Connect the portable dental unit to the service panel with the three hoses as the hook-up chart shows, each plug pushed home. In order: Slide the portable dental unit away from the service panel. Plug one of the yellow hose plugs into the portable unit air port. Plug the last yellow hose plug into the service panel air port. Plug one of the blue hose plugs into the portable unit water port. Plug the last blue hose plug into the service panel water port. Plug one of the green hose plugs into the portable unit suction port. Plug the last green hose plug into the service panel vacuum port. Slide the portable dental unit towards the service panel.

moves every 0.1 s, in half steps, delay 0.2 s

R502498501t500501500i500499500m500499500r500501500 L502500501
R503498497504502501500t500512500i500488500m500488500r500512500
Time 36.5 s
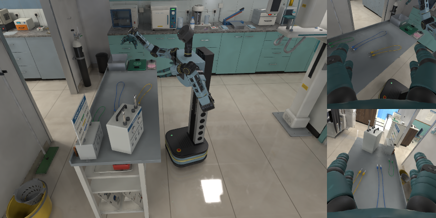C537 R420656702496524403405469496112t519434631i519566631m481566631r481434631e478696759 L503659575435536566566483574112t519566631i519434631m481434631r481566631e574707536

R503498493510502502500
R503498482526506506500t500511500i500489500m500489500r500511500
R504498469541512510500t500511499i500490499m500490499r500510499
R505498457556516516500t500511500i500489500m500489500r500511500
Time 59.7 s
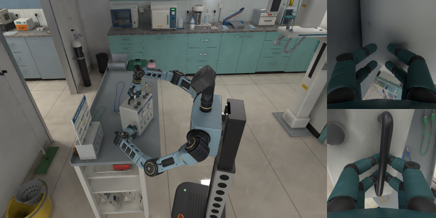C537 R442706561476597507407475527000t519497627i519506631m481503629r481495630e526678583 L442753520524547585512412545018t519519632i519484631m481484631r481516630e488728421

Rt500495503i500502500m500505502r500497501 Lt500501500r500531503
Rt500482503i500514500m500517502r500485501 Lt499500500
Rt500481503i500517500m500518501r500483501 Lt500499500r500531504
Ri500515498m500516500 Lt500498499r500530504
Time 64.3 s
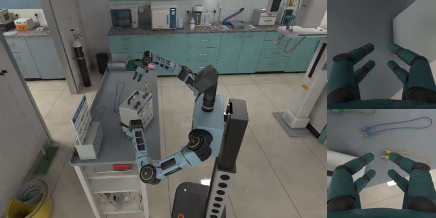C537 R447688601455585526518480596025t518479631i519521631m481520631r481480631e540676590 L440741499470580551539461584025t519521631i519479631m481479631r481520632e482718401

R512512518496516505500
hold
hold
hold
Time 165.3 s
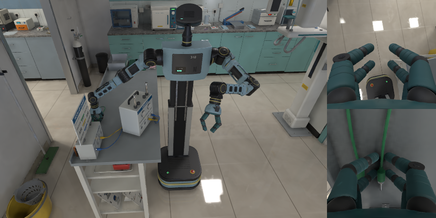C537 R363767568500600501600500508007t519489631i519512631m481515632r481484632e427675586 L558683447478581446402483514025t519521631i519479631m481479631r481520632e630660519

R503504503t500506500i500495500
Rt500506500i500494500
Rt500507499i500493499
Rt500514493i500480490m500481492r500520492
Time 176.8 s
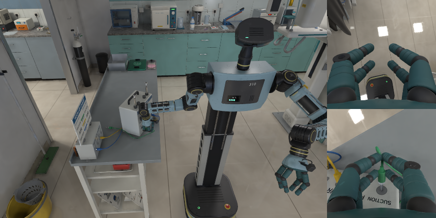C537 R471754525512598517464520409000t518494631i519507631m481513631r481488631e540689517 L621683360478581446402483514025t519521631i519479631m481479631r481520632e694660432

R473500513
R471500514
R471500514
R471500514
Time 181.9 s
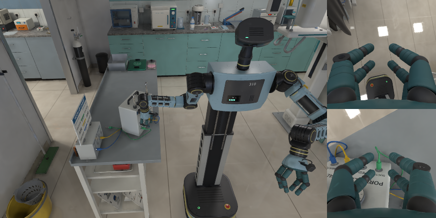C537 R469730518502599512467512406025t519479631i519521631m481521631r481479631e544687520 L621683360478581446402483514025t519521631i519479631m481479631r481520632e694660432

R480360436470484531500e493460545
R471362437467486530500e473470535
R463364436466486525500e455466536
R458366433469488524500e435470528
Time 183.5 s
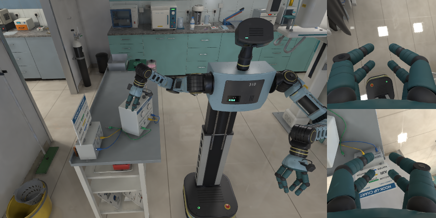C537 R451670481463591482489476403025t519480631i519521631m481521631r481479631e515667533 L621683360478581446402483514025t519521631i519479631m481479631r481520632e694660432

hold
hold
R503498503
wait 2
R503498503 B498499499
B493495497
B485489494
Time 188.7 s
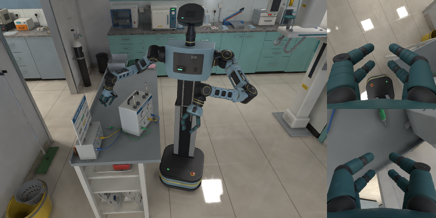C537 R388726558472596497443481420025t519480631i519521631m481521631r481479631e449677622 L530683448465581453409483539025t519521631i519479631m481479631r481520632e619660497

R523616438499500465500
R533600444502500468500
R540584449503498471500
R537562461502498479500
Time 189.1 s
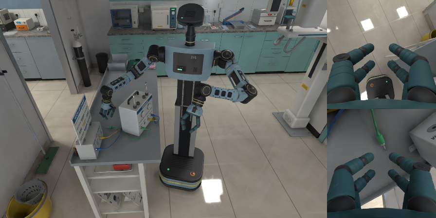C537 R390744549489599497440491420025t519480631i519521631m481521631r481479631e445681612 L530683447465581453409483539025t519521631i519479631m481479631r481520632e619660497

R530540473502498486500
R520520487
hold
hold
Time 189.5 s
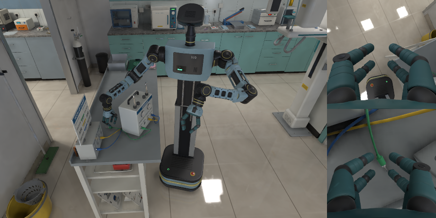C537 R396755542500600499441500420025t519480631i519521631m481521631r481479631e443684602 L530683447465581453409483539025t519521631i519479631m481479631r481520632e619660497

hold
hold
R502506501i500499500m500499500r500501500
R502516501500498500500t500504499i500494498m500494498r500507498
R501530503500496500500t500501500i500499500m500499500r500501500
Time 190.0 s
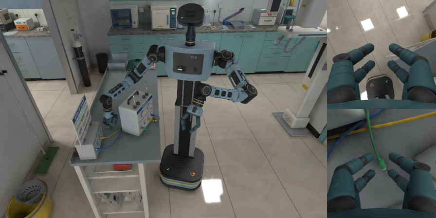C537 R397756542501600499441500420025t519480631i519521631m481521631r481479631e443685602 L530683448465581453409483539025t519521631i519479631m481479631r481520632e619660497

R500540504498494499500
R502544505
R503542503
R504534501
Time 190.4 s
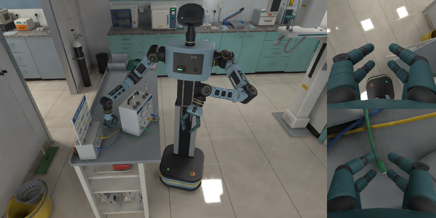C537 R397761542502600499442500418022t519481631i519519631m481519631r481482631e443685600 L530683447465581453409483539025t519521631i519479631m481479631r481520632e619660497

R504528501
R502516501
hold
hold
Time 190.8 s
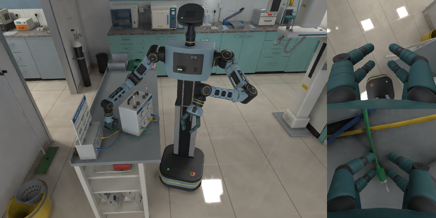C537 R397767542502600499443500418023t519481631i519519631m481519631r481481631e444686598 L530683447465581453409483539025t519521631i519479631m481479631r481520632e619660497

hold
Rt500504500i500495500m500495500r500505500
hold
Rt500505500
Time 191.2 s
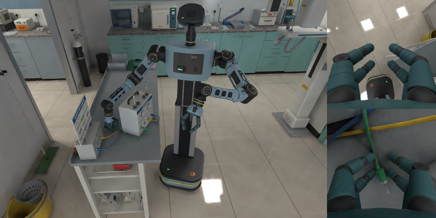C537 R397767542501600499443500418022t519481631i519519631m481519631r481481631e444687597 L530683448465581453409483539025t519521631i519479631m481479631r481520632e619660497

Rt500505500i500495500m500495500r500505500
Ri500495500m500495500r500499500
Rt500505500m500500499r500499500
Rt500505500i500495500m500501500
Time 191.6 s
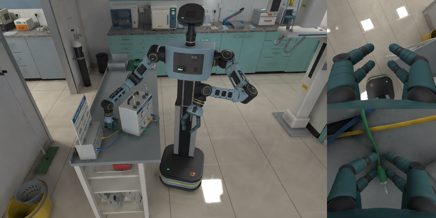C537 R397767542501600499443500418011t519487631i519514631m481515631r481483631e444687597 L530683448465581453409483539025t519521631i519479631m481479631r481520632e619660497

Rt500505500i500495500
Rt500505500i500495500
Rt500505500i500495500
Rt500505500i500495500
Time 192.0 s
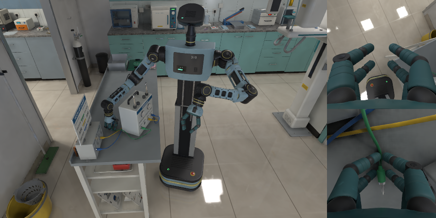C537 R397767542501600499443500418000t519492631i519508631m481515631r481483631e444687597 L530683447465581453409483539025t519521631i519479631m481479631r481520632e619660497

Rt500506499i500494499
Rt500506499i500493499
Rt500513493i500481490m500482493r500518493
Rt500524484i500465475m500466480r500534481
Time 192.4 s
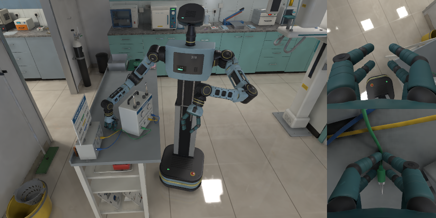C537 R397767542502600498443500418000t519494632i519507632m481516631r481482631e444687597 L530683448465581453409483539025t519521631i519479631m481479631r481520632e619660497

Rt500532476i500456460m500457467r500543469
hold
Rm500459468
hold
hold
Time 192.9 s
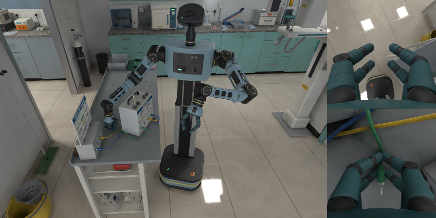C537 R397767542502600498443499418000t519496631i519506632m481512630r481486630e444687597 L530683447465581454409483539025t519521631i519479631m481479631r481520632e619660497

R503490503
R502472505
R498444506498504495500
R495420507496510488500
R497396503495512481500
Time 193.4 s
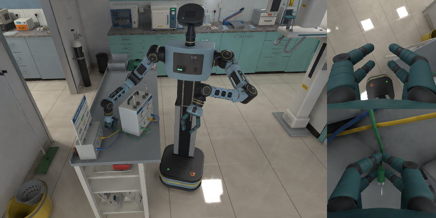C537 R397765542502600498443500418000t519496631i519506632m481512630r481486630e444686598 L530683447465581454409483539025t519521631i519479631m481479631r481520632e619660497

R500382494494512476500
R512380475499502480500
R520392454507492483500
R528424429515482484500
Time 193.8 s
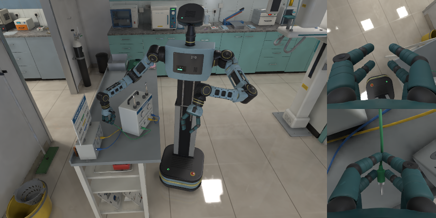C537 R396746541513599495438504422000t519496631i519505632m481512630r481486630e440683601 L530683448465581453409483539025t519521631i519479631m481479631r481520632e619660497

R533456412519474484500
R541490404520462489500
R548516407515450495500
R546536428504438506500
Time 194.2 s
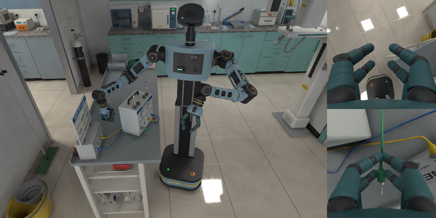C537 R402737528521598507450516415000t519496631i519505632m481512630r481486630e434680588 L530683447465581453409483539025t519521631i519479631m481479631r481520632e619660497

R541550452492432514500
R524564477479434520500
R510572496473442519500
R503566508474458516500
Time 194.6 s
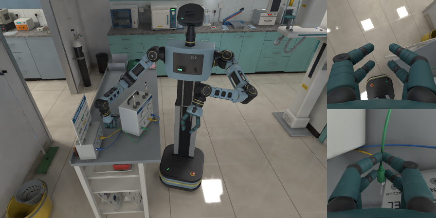C537 R408743519514598513478516404000t519496631i519506632m481512630r481486630e434680580 L530683447465581454409483539025t519521631i519479631m481479631r481520632e619660497

R500550511480474513500
R501528509t500530478
R502512505494494504500
hold
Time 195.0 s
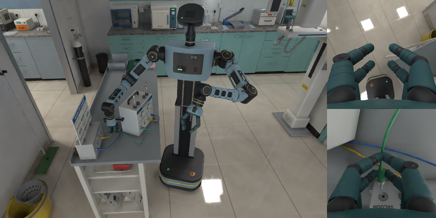C537 R408754519503600502501502400000t519496631i519506632m481512630r481486630e436682587 L530683448465581453409483539025t519521631i519479631m481479631r481520632e619660497

hold
hold
R493496501497500501500
R485494500497498501500
R478494500
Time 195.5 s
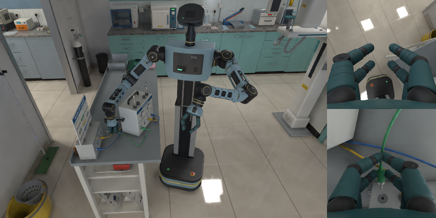C537 R408755519502600501502501400000t519496631i519506632m481512630r481486630e436682588 L530683447465581454409483539025t519521631i519479631m481479631r481520632e619660497

R477494499498496499500
R478496500
R480496501
R482498501499500502500
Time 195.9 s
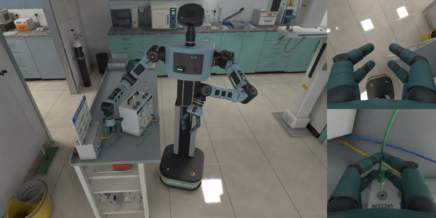C537 R404754519502600500504500400000t519496631i519506632m481512630r481486630e435681586 L530683447465581453409483539025t519521631i519479631m481479631r481520632e619660497

R484498502
R488498502
R490498503
hold
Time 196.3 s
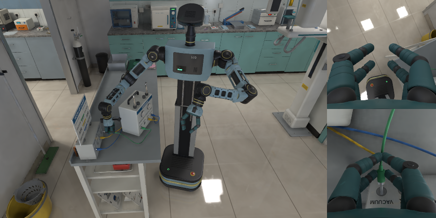C537 R401754519502600500504500400000t519496631i519506632m481512630r481486630e435681585 L530683447465581453409483539025t519521631i519479631m481479631r481520632e619660497

hold
hold
hold
hold
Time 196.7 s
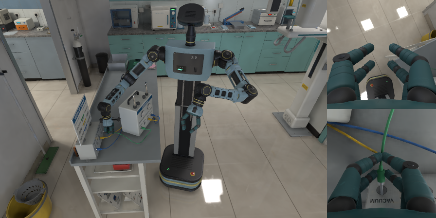C537 R400754519502600500504500400000t519496631i519506632m481512630r481486630e435681585 L530683447465581453409483539025t519521631i519479631m481479631r481520632e619660497

R493498501
R487496501
R478496500
R470496499
R463496500
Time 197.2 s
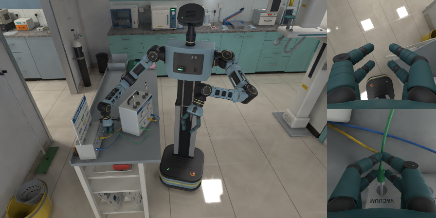C537 R400754519502600500504500400000t519496631i519506632m481512630r481486630e435681584 L530683447465581453409483539025t519521631i519479631m481479631r481520632e619660497

R457494500
R451494500i500457461
R454494501
R468498500
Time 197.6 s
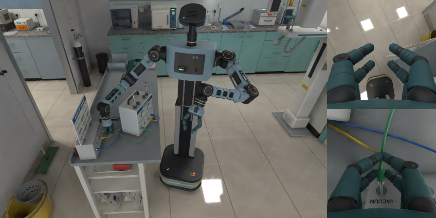C537 R399754519503600500504500400000t519496631i519505632m481512630r481486630e434680582 L532683447464581453409482538025t519521631i519479631m481479631r481520632e619660497

R482496501m500461469r500540470
hold
hold
hold
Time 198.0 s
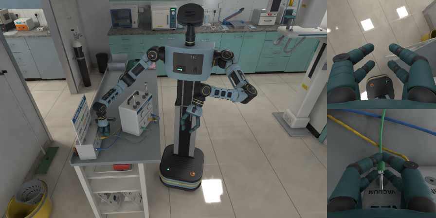C537 R392754519503600500504500400000t519497631i519506632m481511630r481487630e433679580 L530683447465581453409483539025t519521631i519479631m481479631r481520632e619660497

Rt500527480i500460465m500463472r500538473
Rt500522485i500466474m500469480r500531481
Rt500515490i500474482m500477487r500524488
Rt500509495i500483490m500485494r500515494
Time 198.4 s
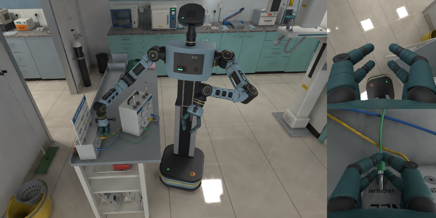C537 R392754519502600500504500400000t519497630i519506632m481511630r481487630e433679580 L530683447465581454409483539025t519521631i519479631m481479631r481520632e619660497

Rt500503498i500494496m500495498r500505498
R496498500t500501499i500497498m500497499r500503499
R496498500t500501499
R495498502i500496498
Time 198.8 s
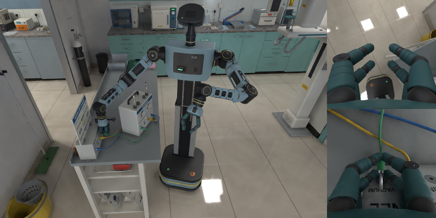C537 R392754518502600500504500400000t519495630i519506631m481512631r481486631e433679580 L530683447465581454409483539025t519521631i519479631m481479631r481520632e619660497

R495498502
R495498502t500502499
hold
Ri500497498
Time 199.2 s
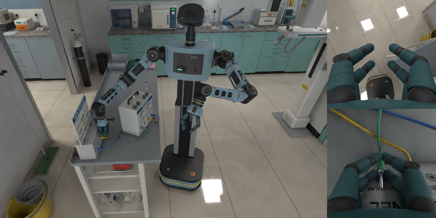C537 R390754518502600500504500400000t519494630i519507631m481512631r481485631e433679579 L530683447465581453409483539025t519521631i519479631m481479631r481520632e619660497

hold
hold
R497498501
R496498500
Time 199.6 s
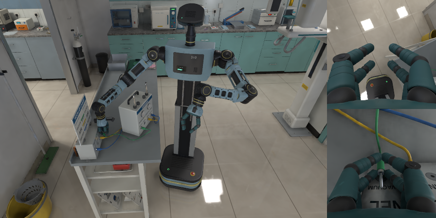C537 R390754518502600500504500400000t519494630i519507631m481512631r481485631e433679579 L530683447465581453409483539025t519521631i519479631m481479631r481520632e619660497

R493498501
R491498501
R491498501
hold
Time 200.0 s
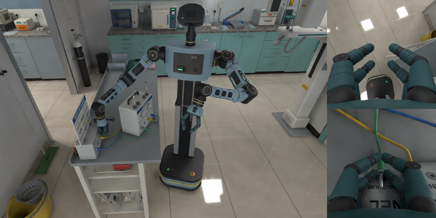C537 R390754518501600500504499400000t519494630i519507631m481512631r481485631e433678578 L530683448465581453409483539025t519521631i519479631m481479631r481520632e619660497

hold
hold
R491498501
R488498502
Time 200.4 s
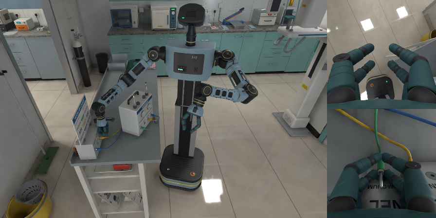C537 R390754518500600499504499400000t519494630i519507631m481512631r481485631e433678578 L531683448465581453409483539025t519521631i519479631m481479631r481520632e619660497

R487498501
hold
hold
hold
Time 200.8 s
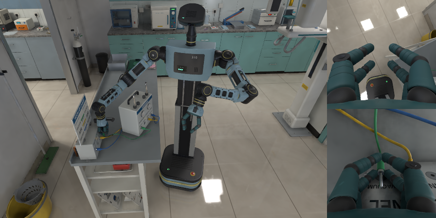C537 R389754518500600499504499400000t519494630i519507631m481512631r481485631e433678578 L531683447465581453409482539025t519521631i519479631m481479631r481520632e619660497

hold
hold
hold
hold
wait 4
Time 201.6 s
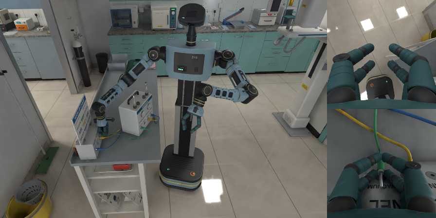C537 R389754518500600499504499400000t519494630i519507631m481512631r481485631e433678578 L531683447464581453409482539025t519521631i519479631m481479631r481520632e619660497

hold
hold
hold
hold
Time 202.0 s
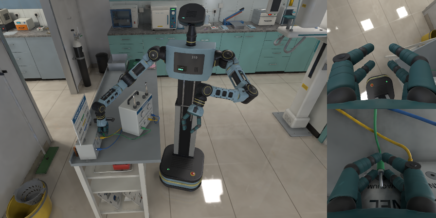C537 R389754518500600499504499400000t519494630i519507631m481512631r481485631e433678578 L531683447464581453409482539025t519521631i519479631m481479631r481520632e619660497

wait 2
R497496501
R509494504
R524486505500506496500
R536472512501514498500
R539448522499530502500
R534426533500544506500
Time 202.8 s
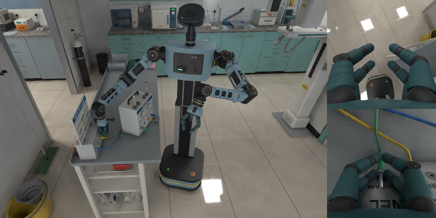C537 R391753518501600499502499400000t519494630i519507631m481512631r481485631e433679582 L530683447465581454409483539025t519521631i519479631m481479631r481520632e619660497

R526416547500556504500
R517418561502562501500
R493434571504558495500
R472454579506550490500
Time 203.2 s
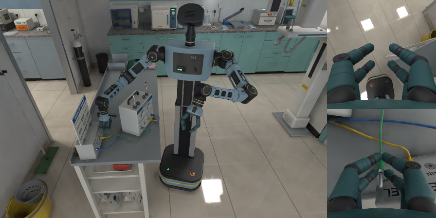C537 R396742524497600499478498402000t519494630i519507631m481512631r481485631e433678593 L530683448465581454409483539025t519521631i519479631m481479631r481520632e619660497

R459484581507532488500
R459512576504512489500
R468548569501484492500
R478574560497464497500
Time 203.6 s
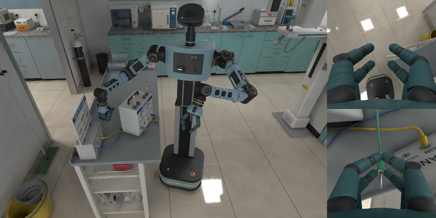C537 R392735535502600501455502411000t519494630i519507631m481512631r481485631e433676599 L530683448465581454409483539025t519521631i519479631m481479631r481520632e619660497

R488586545496450500500
R494582532496446505500
R493574519497454507500
R493566512498466506500
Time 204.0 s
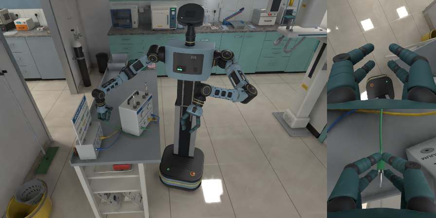C537 R388746544505600501468503405000t519494630i519507631m481512631r481485631e433676601 L530683448465581453409483539025t519521631i519479631m481479631r481520632e619660497

R491554505
R492542503
R493530501
R495524502
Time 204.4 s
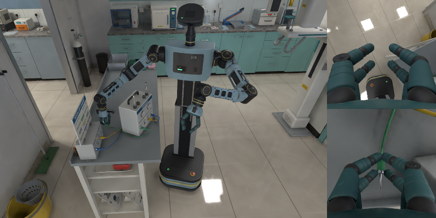C537 R386758547503600501490501401000t519494630i519507631m481512631r481485631e434678599 L530683447465581453409483539025t519521631i519479631m481479631r481520632e619660497

R497520503
R497514503
R499508504t500496500i500502500m500499499r500502499
Rt500487501i500511501m500504500r500498500
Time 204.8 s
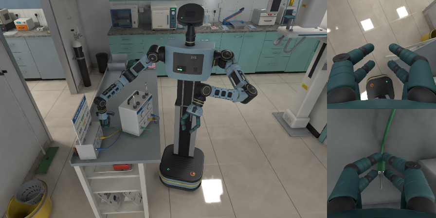C537 R385763547503600500491501400000t519494630i519507631m481512631r481485631e435679596 L530683448465581453409483539025t519521631i519479631m481479631r481520632e619660497

Rt500482501i500517501m500508500r500495500
R502498501m500508500r500495500
Rt500493500i500508500m500505500
R502496501t500499499
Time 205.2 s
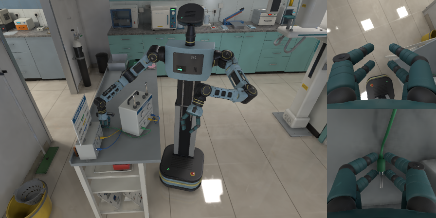C537 R384764547502600500491501400016t519483631i519515631m481516631r481483631e435679595 L530683447465581453409483539025t519521631i519479631m481479631r481520632e619660497

R504488501t500501499i500500499
R506478502t500502500i500499500
R514464502
R524458499i500499500
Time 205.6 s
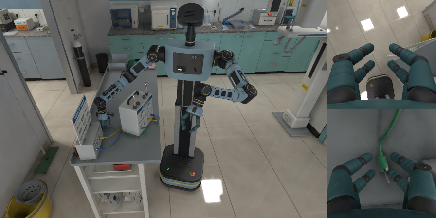C537 R384763547502600501491501400030t519477630i519523631m481520631r481479631e434679596 L530683447465581454409483539025t519521631i519479631m481479631r481520632e619660497

R529460499i500499500
R527468498t500501500
R519480501i500498500
R511490500
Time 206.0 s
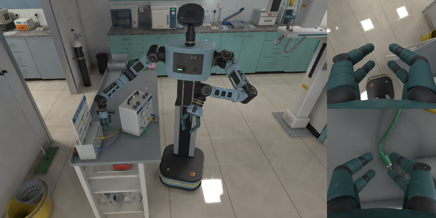C537 R387758547502600500491500400028t519478631i519522631m481520631r481479631e435678600 L530683448465581454409483539025t519521631i519479631m481479631r481520632e619660497

Ri500499500
hold
hold
R504502501500494500500i500499500
